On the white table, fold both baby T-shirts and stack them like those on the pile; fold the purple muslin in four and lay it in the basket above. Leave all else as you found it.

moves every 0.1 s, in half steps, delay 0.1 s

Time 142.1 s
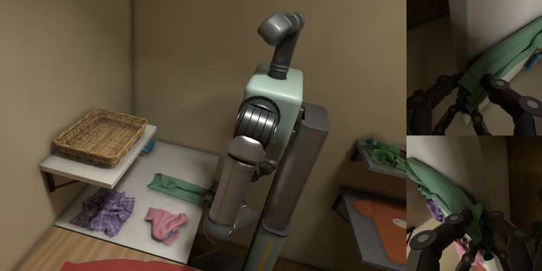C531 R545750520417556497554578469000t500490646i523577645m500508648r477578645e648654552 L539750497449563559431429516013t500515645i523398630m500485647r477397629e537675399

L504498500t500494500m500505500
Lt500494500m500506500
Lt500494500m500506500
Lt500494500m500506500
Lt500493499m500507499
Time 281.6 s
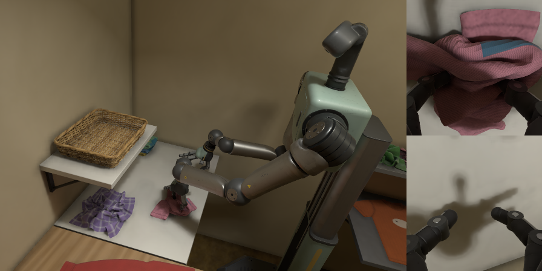C531 R521729541467594508407466514039t500471645i523602629m500528646r477600631e624678515 L503748492497600501553503415056t500537645i523398629m500464647r477398629e556663430

L498464497500490500500t500495500m500505500
R502498499 L498456497501488502500
L500456496501488502500t500495500m500505500
L500456496500488500500t500499500m500502500
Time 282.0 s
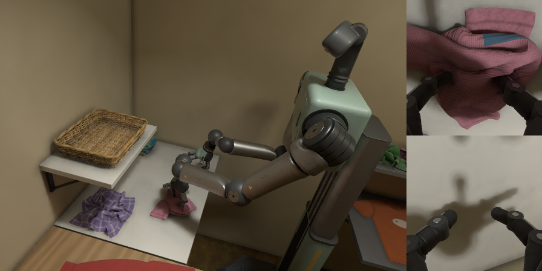C531 R521729541467594508407466514039t500471645i523602629m500528646r477600631e624678515 L502742491496600501558503419049t500534645i523398629m500467647r477398629e558664430

L496458493500486500500t500488497i500503502m500518495r500502502
L484472484503480498500t500499500i500499500m500501500r500500499
L470486469507474496500t500495499i500499500m500506499r500501500
L464492461509472495500t500502501m500494502r500499499
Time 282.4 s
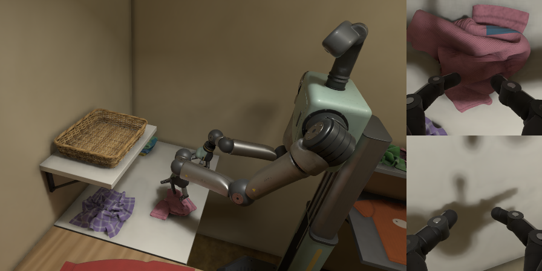C531 R521729541467594508407466514039t500471645i523602629m500528646r477600631e624678515 L501734489496600502567504426032t500528644i523399631m500478645r477398630e560665432

L464494461509472495500r500496496
L463494464509472495500r500496496
L463492464509472495500i500499499r500496496
L465492463509472495500i500498498
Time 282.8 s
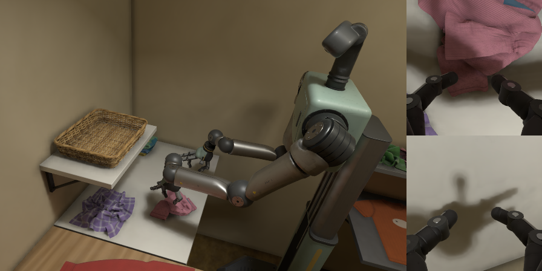C531 R521729541467594508407466514039t500471645i523602629m500528646r477600631e624678515 L492733481499600508582505443038t500529645i523399631m500473646r477400632e558664430

L466494462509472495500r500496496
L465494463510472497500
L467492466510474497500
L481494479505484497500i500497497
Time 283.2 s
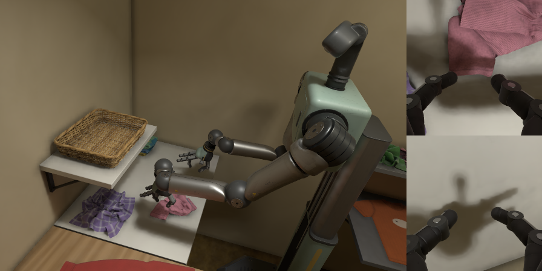C531 R521729541467594508407466514039t500471645i523602629m500528646r477600631e624678515 L484732473501599515592505461039t500529645i523399631m500472646r477400632e556663427

hold
L503498501
hold
hold
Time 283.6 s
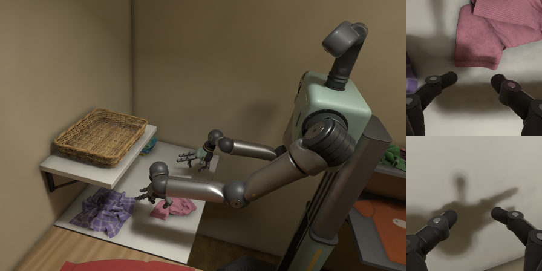C531 R521729541467594508407466514039t500471645i523602629m500528646r477600631e624678515 L481732471501598518595505468039t500529645i523399631m500472646r477400632e554663427

Re505502516
Re512506532
Re515506538
Re515504533
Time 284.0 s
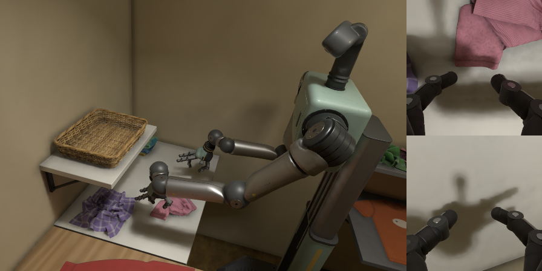C531 R521729541467594509407466514039t500471645i523602629m500528646r477600631e625679519 L481732471501598517595505468039t500529645i523399631m500472646r477400632e554663427

Re513502530
Re511500526
R502500487496506498500e504500523
R503500466493516495500e491498517
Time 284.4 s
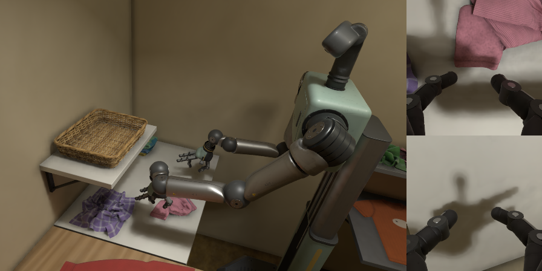C531 R521729541467594509407466514039t500471645i523602629m500528646r477600631e629679527 L481732471501598517595505468039t500529645i523399631m500472646r477400632e555663427

R504500451489522493500e481498507
R504500447489522493500
R504500447488524491500
R505500449488524491500
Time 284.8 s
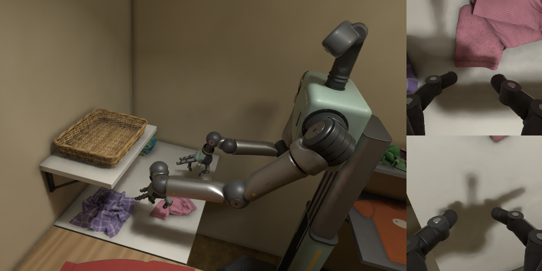C531 R521729532473596506408472529039t500471645i523602629m500528646r477600631e627679529 L481732471501598517595505468039t500529645i523399631m500472646r477400632e554662427

R504498447488524491500
R504500447490524490500
R504500447490524490500
R505500449488524491500
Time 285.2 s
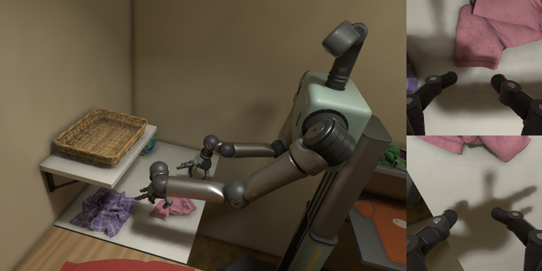C531 R522730520481598502414482547039t500471645i523602629m500528646r477600631e621678528 L481732471501598517595505468039t500529645i523399631m500472646r477400632e555662427

R503502454491524492500
R501506465495524491500
R499510470499524491500
R497510471499524491500
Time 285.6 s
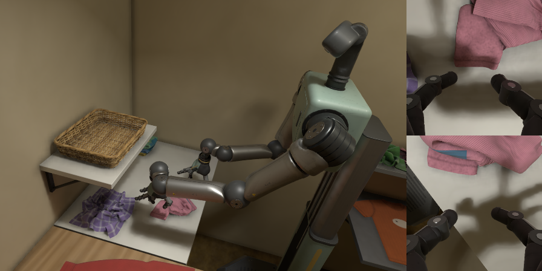C531 R522731510487599499423491563039t500471645i523602629m500528646r477600631e616677525 L481732471501598517595505468039t500529645i523399631m500472646r477400632e555662427

R498508473499522491500
R498508473499522491500
R498510473500524488500
R499510470498524489500
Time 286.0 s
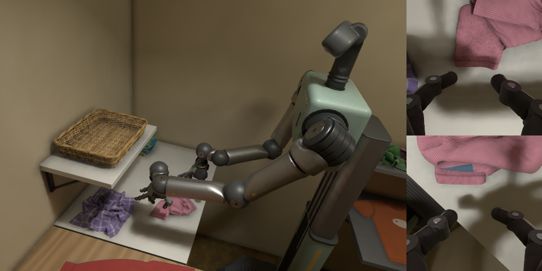C531 R521733504494600500435496576039t500471645i523602629m500528646r477600631e609676522 L481732471501598517595505468039t500529645i523399631m500472646r477400632e555662427

R500506479500518493500
R501502490501510497500
hold
hold
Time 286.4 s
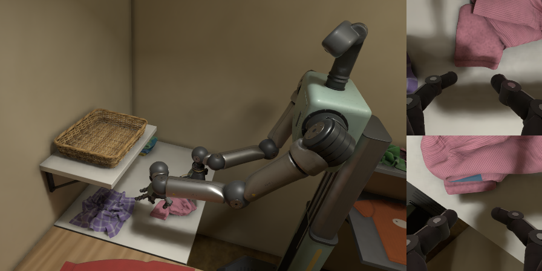C531 R521735500500600500445500584039t500471645i523602629m500528646r477600631e605674519 L481732471501598518595505468039t500529645i523399631m500472646r477400632e555663427

hold
hold
Re508504502
hold
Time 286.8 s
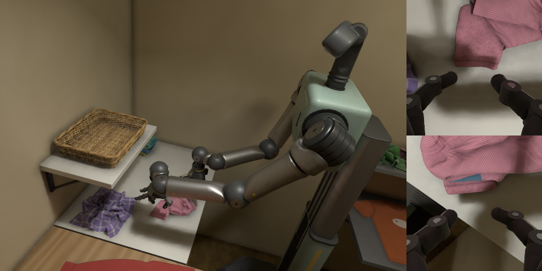C531 R521735500500600500446500584039t500471645i523602629m500528646r477600631e605674519 L481732471501598517595505468039t500529645i523399631m500472646r477400632e555663427

R503498501e512506505
Re514506504
hold
R502500499498500501500t500501500m500499500r500502498 L503500501t500499500i500498498m500501500r500497497
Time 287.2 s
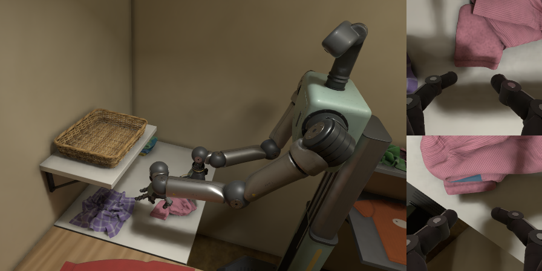C531 R521735500500600501445500584039t500471645i523602629m500528646r477600631e608675521 L481732471501598517595505468039t500529645i523399631m500472646r477400632e555663427

R498512497496496505500t500502500m500497500e514504492 L503516505502498499500t500498500m500504500
R493524492494492510500t500507499i500497503m500490498r500500499 L503536510503496498500t500493499i500501500m500511498r500499499
R495532491495492515500t500501500i500500499m500500501r500503497 L504546514504496495500t500499500i500498498m500501500r500497497
R493532492495492515500m500501501 L505544516504496495500r500498498
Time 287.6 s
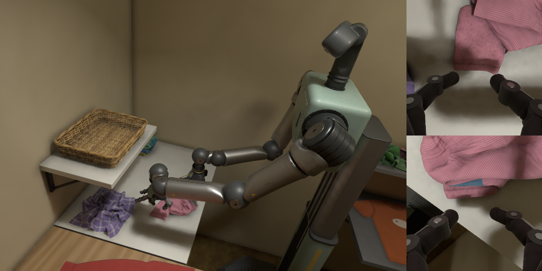C531 R520738499497600498443500582034t500473645i523602630m500525646r477599632e611676520 L481736472502598519595504469033t500527645i523401632m500476646r477401633e554662426

R495532496i500501499r500504496 L503538510i500497498
R495528496498498504500i500504496 L505532504
R495526496i500504496r500504496 L503526501i500496496r500495495
R498526497r500504496 L504524502i500497497
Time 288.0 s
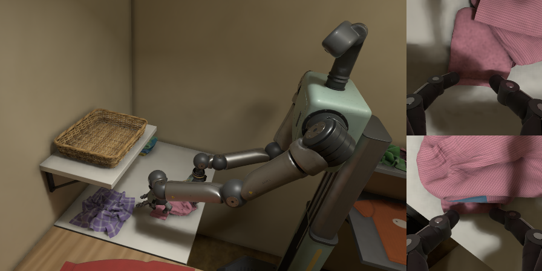C531 R518745498490599495440498580035t500473645i523600632m500525647r477598633e612676517 L482745474504598520596502471034t500527645i523400632m500475646r477403634e551661426

R501516497i500502498 L504514502
hold
Rm500501500r500504496
hold
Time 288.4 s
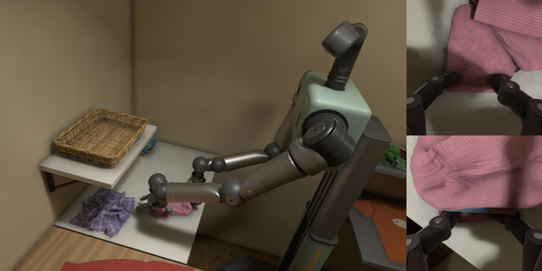C531 R518749497490599495440498580035t500473645i523599632m500525647r477598633e612676516 L482749474503598520596503471035t500527645i523397629m500475646r477402633e551660426

Rr500506494 L502498499
R501500502
R501502502 L503500501
Rr500504496 L504504502
R503504501 L504504502
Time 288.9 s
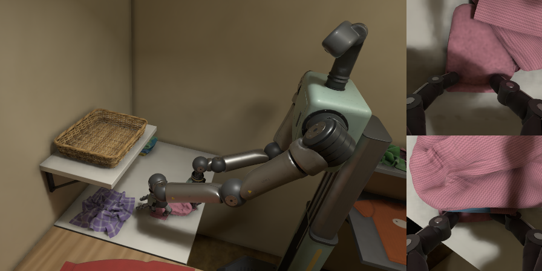C531 R517749497490599495440498580035t500473645i523599632m500526647r477599632e611676516 L482749474503598520596503471035t500527645i523397629m500475646r477402633e551660426

Rt500499501 L502504503
L501504502
L503504501
Rr500504496 L503506501
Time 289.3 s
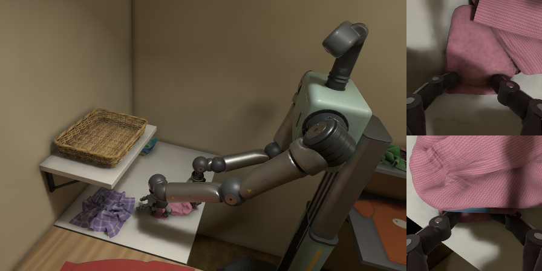C531 R517749497490599495440498580035t500473645i523599632m500526647r477599633e611676516 L482750475503598521596503471035t500527645i523397629m500475646r477402633e550659426

Rt500498500
Rm500500499 L504504500
Lt500500501
Rr500504496
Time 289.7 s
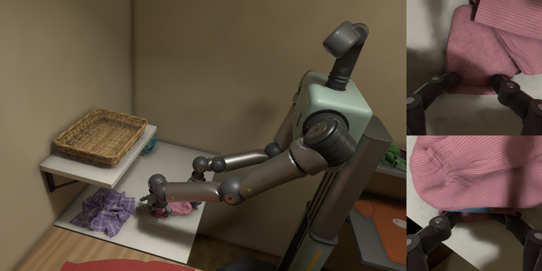C531 R517749497490599495440498580035t500473645i523599632m500526647r477598633e611676516 L482750475504598520596503471035t500528644i523397629m500475646r477402633e550659427

hold
Rt500498501m500500501
Rm500501501 Lt500501501
Rt500503500m500496500r500504497
Rt500507499i500499501m500490498r500501499
Rt500506499i500496503m500492498r500497502
Ri500495504m500496499r500495504
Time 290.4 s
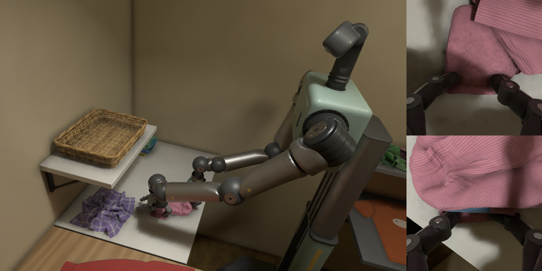C531 R517749497490599495440498580031t500474644i523599633m500523646r477600632e611676516 L482750475504598520596502471035t500527645i523397629m500475646r477402633e550659427

Ri500497502r500494505
Rt500501501i500498501m500501501
Rt500500501i500500499r500499500 L504504500
Ri500500499m500502501r500504497
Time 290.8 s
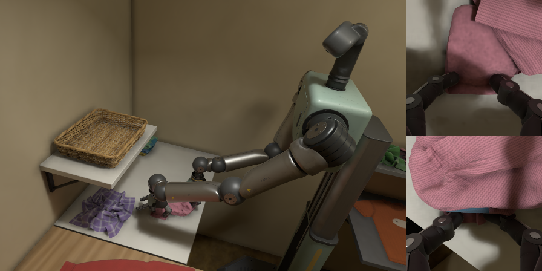C531 R518749497490599495440498580023t500478644i523594636m500519645r477594637e611676516 L482750475504598520596502471035t500528645i523397629m500475646r477402633e550659427

Ri500502499r500505496
Ri500503498m500501500r500507495
Ri500503498r500505496
Rt500501500i500503498m500499500 Lt500499500m500501500
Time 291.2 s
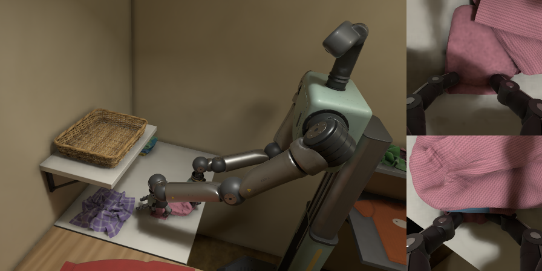C531 R518749497490599495440498580024t500478644i523596635m500520646r477597634e611676516 L482750475504598520596502471035t500528645i523397629m500475646r477402633e550659426

Rt500509498i500501500m500487496r500501499 Lt500495500m500504500
R501504502t500519493i500496503m500473488r500498502
Rt500527487m500462478r500495504 Lt500495500m500504500
Rt500523489i500494505m500471482r500494505 Lt500495500m500505500
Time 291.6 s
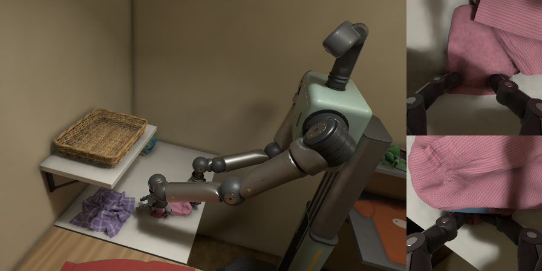C531 R518749497490599495440498580006t500485642i523597634m500509642r477599633e611676516 L482750475504598520596502471030t500525645i523397629m500477646r477402633e550659426

R502502499t500521490i500493504m500473484r500494505 Lt500495500
Ri500493504r500494504 Lm500505500
R503504501i500494504 Lt500496500m500505500
Rt500521489i500493504m500472483r500496502 Lt500496500m500505500
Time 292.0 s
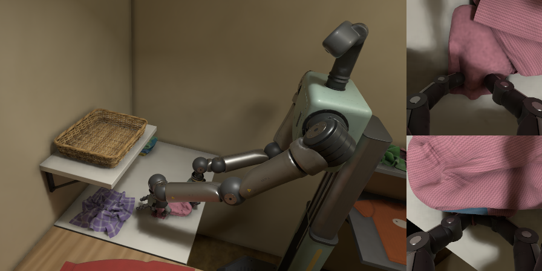C531 R517749497490599495440498580000t500489642i523589640m500506641r477592638e611676516 L482750475504598520596503471020t500520645i523397629m500482646r477402633e550659426

Ri500493504r500495503 Lt500496500m500505500
Ri500496502r500494503 Lt500496500m500505500
Ri500496502r500494503 L502504499t500496501m500505500
Lm500505500
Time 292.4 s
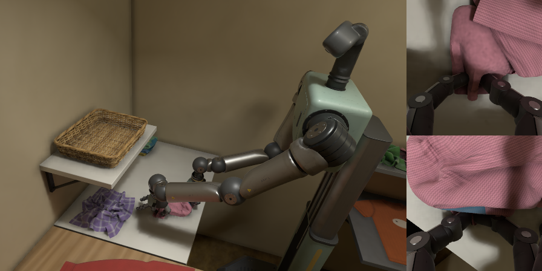C531 R517749497490599495440498580000t500489642i523582643m500506641r477586642e611676516 L482750475503598520596503471011t500516644i523397629m500487647r477402633e550659426

Rr500495502 Lt500496501m500505500
Ri500498501r500495502 L504506500t500496500m500506499
R501506502 Lt500497500m500506499
L503504498t500501500m500507499
Lt500501500m500504499
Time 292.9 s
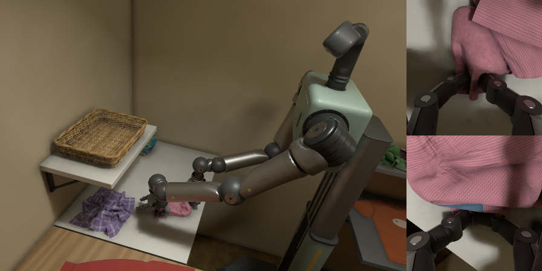C531 R517749497490599495440498580000t500489642i523580644m500506641r477578645e611676516 L482750475503598520596503471004t500513645i523397629m500491648r477402633e550659427

R503504501 Lt500490496i500502502m500516492r500496497
Lt500479490i500506505m500530481r500499499
Rm500471482 Lt500471483m500541469r500503502
L504504500i500506505r500507505
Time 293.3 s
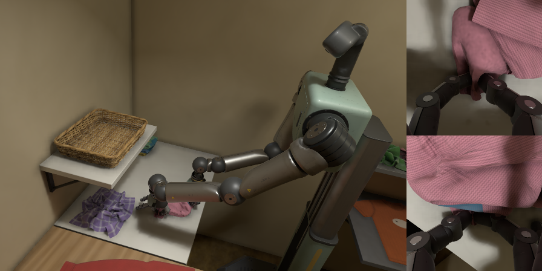C531 R517749497490599495440498580000t500489642i523580645m500506641r477578645e611676516 L482750475503598521596503471001t500512645i523401632m500493647r477401632e550659426

R503506501 Lt500472484i500506505m500540470r500506505
Li500507505r500507505
Li500507505r500507504
R503504501 Li500507504r500505504
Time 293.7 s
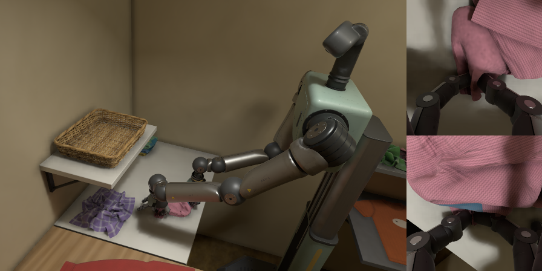C531 R517749497490599495440498580000t500489642i523580645m500506641r477578645e611676516 L482750475503598520596503471001t500512644i523408638m500493647r477409638e550659426

L504506500i500507504r500506504
Rt500522489 Li500506504r500506504
R503506501 L503504498i500507503r500503501
Li500505502
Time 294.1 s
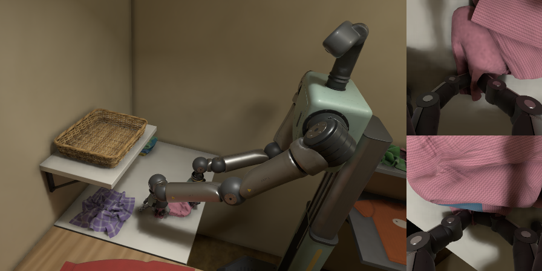C531 R517749497490599495440498580000t500489642i523580645m500506642r477578645e611676516 L482750475503598520596503471001t500512644i523415642m500493647r477416643e550659426

Li500502501r500500499
Li500503501r500504502
R503504501t500522488 Lr500505503
Lr500505502
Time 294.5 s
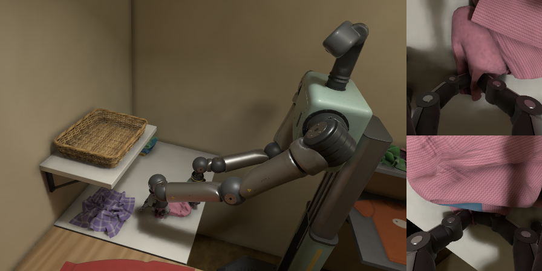C531 R517749497490599495440498580000t500489642i523580645m500506642r477578645e611676516 L482750475503598521596503471001t500512644i523421644m500493647r477418643e550659426

R503506501
hold
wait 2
R510488513502496499500 L504488495500498500500
R517472525502490499500 L503470489
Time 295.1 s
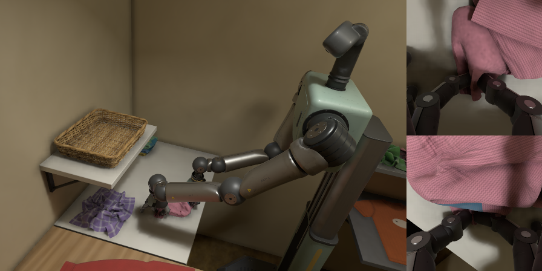C531 R518749497490599495440498580000t500489642i523580645m500506642r477578645e611676516 L482750475503598521596503471001t500512644i523423645m500493647r477422645e550659426

R517462529501488502500i500499500 L504460486500496500500
R518460531501488502500m500470481 L504456486
R512466541503486505500i500499500 L507466484500496507500
R505476548502484508500 L506474483499496514500
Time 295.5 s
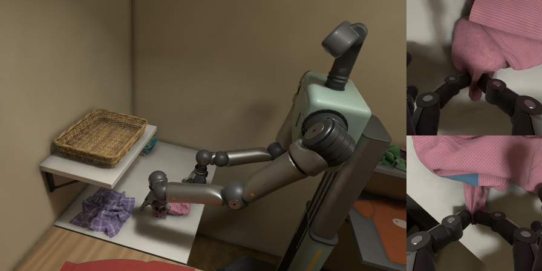C531 R521742504489599496433496574000t500489642i523578645m500506642r477578645e616677520 L482742472502598521596504474001t500512644i523423645m500493647r477422645e553662425

R500480556503482510500 L510480481499496514500
R500480556504480511500 L507478480500496516500
R500482556504480511500 L507480480500496516500
R499482554503482512500t500523488 L508480482500496516500
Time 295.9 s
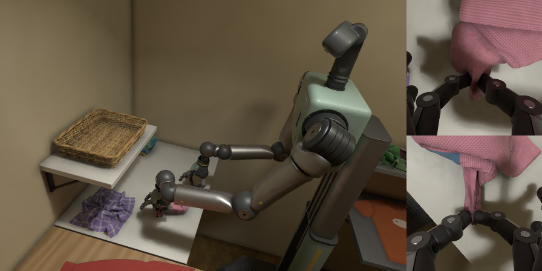C531 R520737515482598496424489564000t500489642i523578645m500506642r477578645e621678523 L483738468490597520596515476000t500511644i523423645m500493647r477422645e562668420

R499482554503482512500 L506478483498496517500
R499482549504484511500 L506480483499496514500
R502488531504490507500t500523487 L505488488501498509500
R503496512m500469480
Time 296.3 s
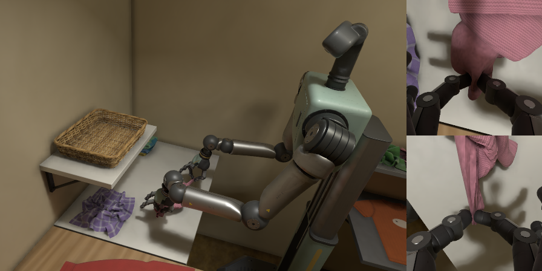C531 R520734526474597496418480554000t500489643i523578645m500506642r477578645e625679524 L484733465479596520594525479000t500511644i523423645m500493647r477422645e570672413

L501498497
R501500502500500500500
hold
hold
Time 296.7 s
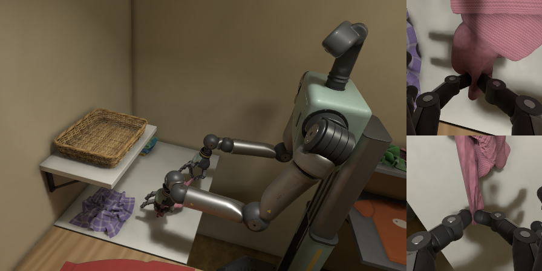C531 R519734527474596496417480553000t500489643i523578645m500506642r477578645e626679524 L484733465478596520594526479000t500511644i523423645m500493647r477422645e571673412

hold
hold
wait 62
R499482503510498506500 L504484500495500507500
R495466503519494510500 L510468501493502516500
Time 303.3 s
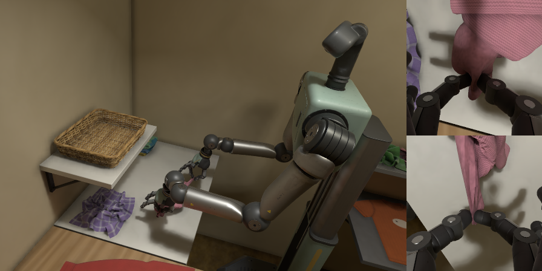C531 R519733527474596497417479553000t500489643i523578645m500506642r477578645e626679523 L484733465478595520594526479000t500511644i523423645m500493647r477422645e571673412

R493460504523492512500 L516462504490502519500
R495462503522492510500 L516462504489502518500
R493462504523492512500 L515462505490502519500
R492464502520492511500 L512464505492502518500
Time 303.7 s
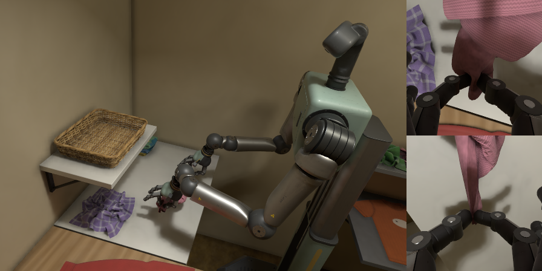C531 R517725527465593511417464543000t500489643i523578645m500506642r477578645e626678539 L487725466465593514589537475000t500511644i523423645m500493647r477422645e575674406

R490462506514490513500 L512462500498502517500
R488460507508488514500 L511458498505506516500
R488458507506488515500 L514458496506508518500
R488456507505488516500 L514458496506506518500e497484444
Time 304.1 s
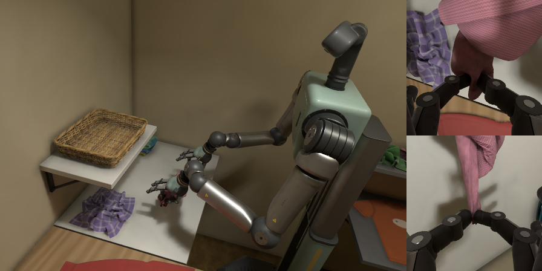C531 R514717529455588516418452532000t500489643i523578645m500506642r477578645e624675553 L489717467454588515583548472000t500511644i523423645m500493647r477422645e576673397

R486456508505488516500 L512458497507506517500e494482446
R484458509504488514500 L510458497507506517500
R483458510504488514500 L511458498506508518500
R486458508504488514500 L512458500506508518500
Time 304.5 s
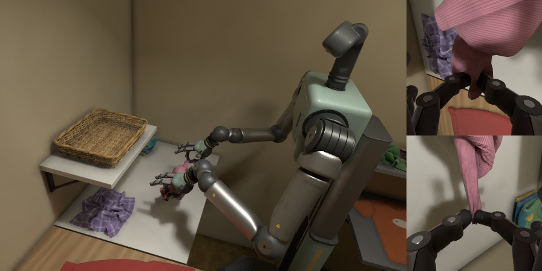C531 R511707531444582515422443523000t500489643i523578645m500506642r477578645e625673558 L492708467444580522575560471000t500511644i523423645m500493647r477422645e576669384

R486458508505486516500 L512456497507508517500
R487458510505488516500 L512458497507506517500
R487458510505488516500e506494515 L513458499506506518500
R486460508504488514500e504494511 L512460497505506516500
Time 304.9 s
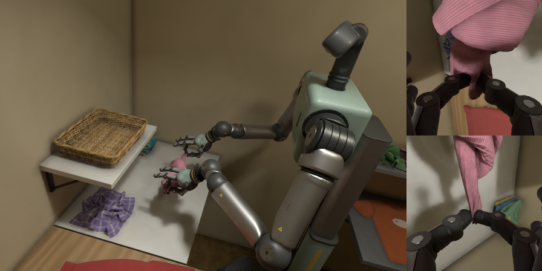C531 R507698532434575512427433514000t500489643i523578645m500506642r477578645e627673560 L494699467436572528565570471000t500511644i523423645m500493647r477422645e574664373

R491476505e503498505 L508474498503504510500
R499492503500498504500 L504492500502502503500
hold
L502498499
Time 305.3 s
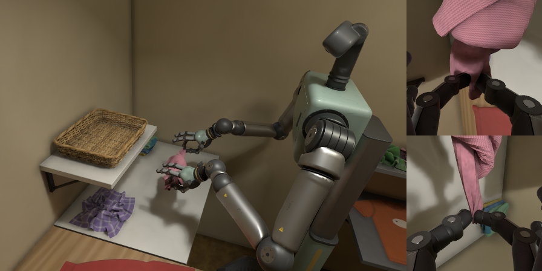C531 R505694533430571510430429510000t500489643i523578645m500506642r477578645e628672562 L495694467433567532561574471000t500511644i523423645m500493647r477422645e573659367

hold
L502498499
hold
hold
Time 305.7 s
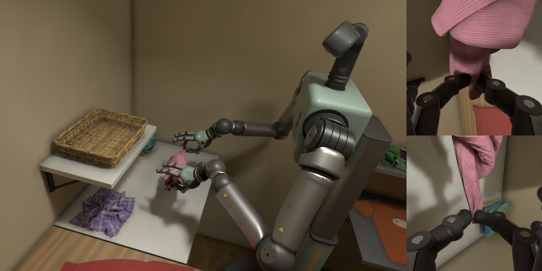C531 R505694533430570509430429510000t500489643i523578645m500506642r477578645e628671563 L495694466433567532561574471000t500511644i523423645m500493647r477422645e573659367

hold
hold
hold
hold
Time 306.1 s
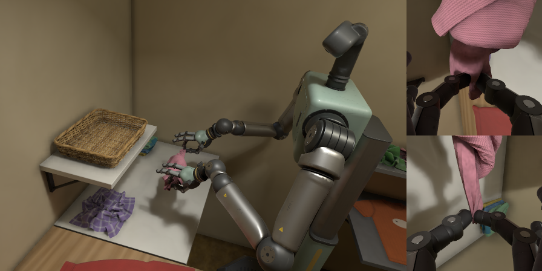C531 R505694533430570510430429510000t500489643i523578645m500506642r477578645e628671563 L495694466433567532561574471000t500511644i523423645m500493647r477422645e573659367

hold
Re498504489
Re504514470
R502498499e509520451
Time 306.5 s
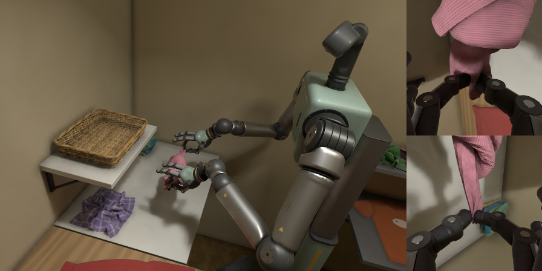C531 R505694533430570510430429510000t500489643i523578645m500506642r477578645e628672562 L495694467433567532561574471000t500511644i523423645m500493647r477422645e573659367

Re511520443
Re509518439
Re507516440
Re503514438
